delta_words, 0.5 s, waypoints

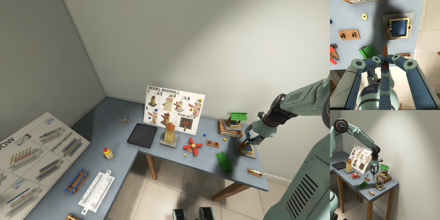R 466 530 318, -1 100 0, 62 1 -78, 3, tips 0 -9 146, 8 5 147, -9 5 147. Base. Camera 702, 0 69 72, 100 0 0

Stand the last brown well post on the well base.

R right 64 down 1 away 6 tipnear 1 cw 39 close 3t500504498i488497494m511496494
